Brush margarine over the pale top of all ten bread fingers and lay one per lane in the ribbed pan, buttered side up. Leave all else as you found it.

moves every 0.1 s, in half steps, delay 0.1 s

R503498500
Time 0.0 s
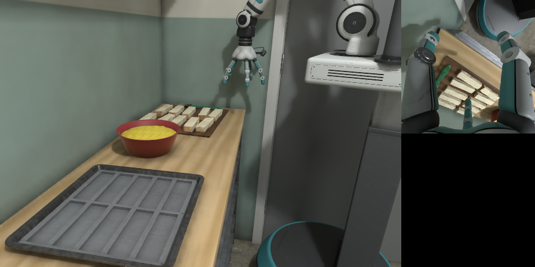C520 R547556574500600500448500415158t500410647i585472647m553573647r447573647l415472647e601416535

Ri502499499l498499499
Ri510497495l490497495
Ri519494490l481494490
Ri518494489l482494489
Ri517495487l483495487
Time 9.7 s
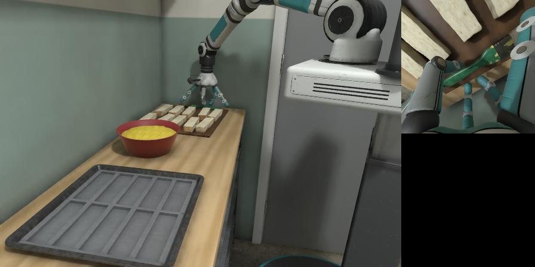C520 R508589593500600500526500596043t500470646i613463629m517524646r483523646l390464632e554470522

R501508498
R501508498
R501508498
R501510498
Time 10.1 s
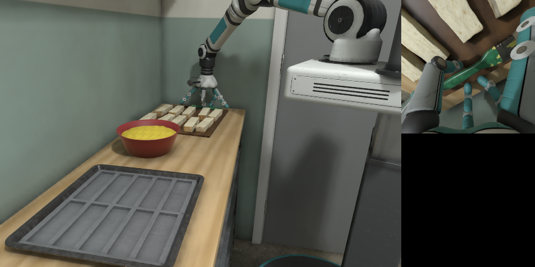C520 R508592593500600500526500596043t500470646i613463629m517524646r483523646l390464632e554471523

R501510498
R501510498
R501498498t500500501r500501501
Rm501501501
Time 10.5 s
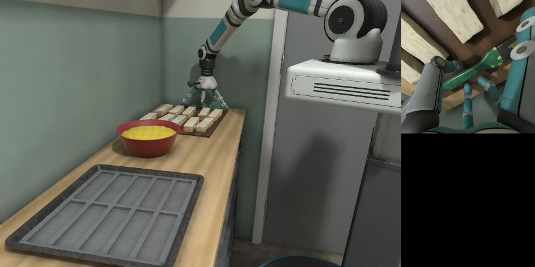C520 R508592593500600500526500596042t500470646i613463629m517523646r483523646l390464632e554472523

hold
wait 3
R503498497
Rt500502500m499498500r501499500l498499497
Rt500506500m497495500r503496500
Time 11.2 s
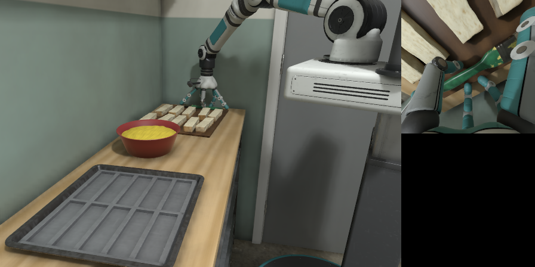C520 R508592593500600500526500596043t500471647i613463629m518524647r483524647l390464632e554472523

Rt500509500m495493500r505493500
Rt500511500m494492500r506491500
Rt500511500m493491500r507490500
R500498497t500506499m496495499r503495499
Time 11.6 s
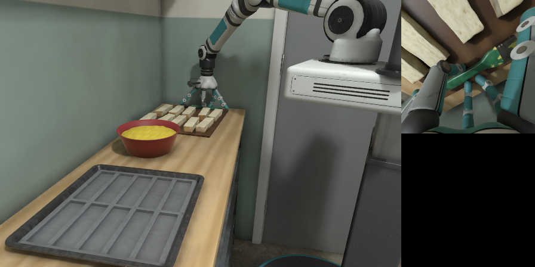C520 R508592593500600500526500596025t500481647i613463629m512517647r488517647l391465633e554472523

Rt500500499r500499499
Rt500513493i498501502m494492495r507490494l497499497
R501500498t500522487i494502505m490485490r512483489l500500499
Rt500529481m486480485r515478484l503501502
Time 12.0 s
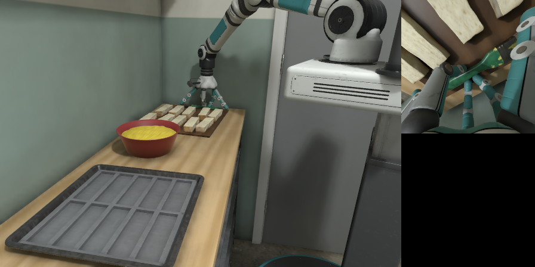C520 R507592593500600500526500596019t500483647i611464631m509514647r490516647l392465634e554472523

Ri494502505m487480485l504501504
Ri494502505r512478485l503501503
Ri494502505m489480486l502501502
Ri494502504r511478485l503501502
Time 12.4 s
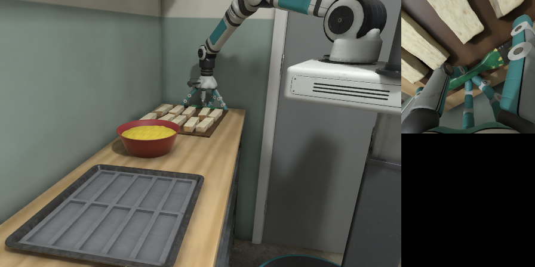C520 R507592593500600500526500596018t500484647i604466636m508514646r491515647l397467638e554472523

Ri494502504
R501492498i494502504m490479486l502500501
R501468498i493502504l503501502
R500440497
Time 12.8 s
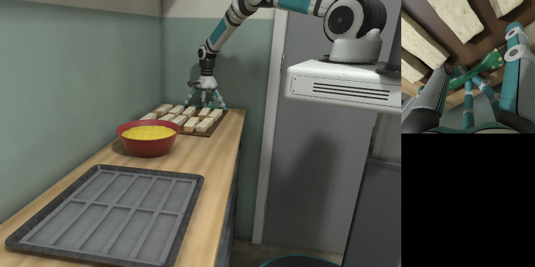C520 R508590593500600500526500596018t500483647i596469642m509514646r491515647l401468641e554470522

R496416489503496497500i496501502r510478486l503501502
R491408477505490494500i496501502
R483422465509480489500
R479448454512474486500i497501501m490479486r509477486
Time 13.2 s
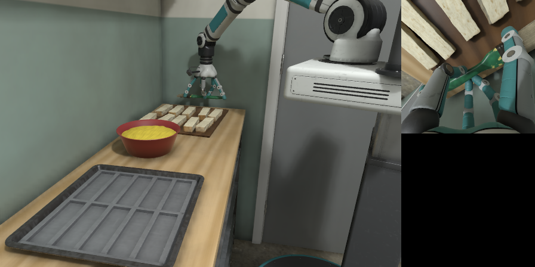C520 R506574590503600503521496598018t500483647i591470644m509514646r491515647l404469642e554456516

R474468447513472485500
R474476447513470485500
R474480447516470484500m491478485r509477485
R475482448516472484500
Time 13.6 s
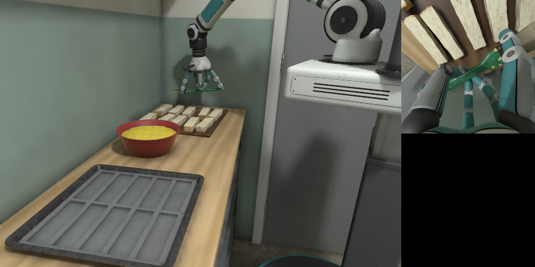C520 R501567579512598515498485599018t500483647i589471645m509514646r491515647l404469642e550448506

R475482448513472485500
R475480448513470485500
R475480445513470485500
R475480445513472485500m492478486r508477486
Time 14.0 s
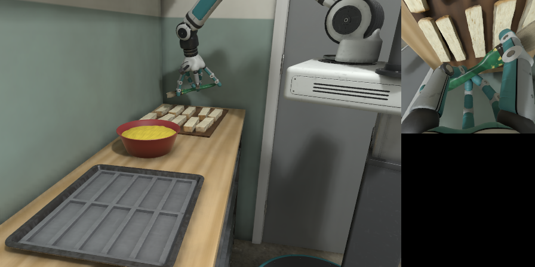C520 R495563569518594529474476594017t500483647i589471645m509514646r491515647l404469642e546443496

R475482448514472483500
R477482450516472484500
R478482448514470486500
R477482447513470485500m492478486r507476486
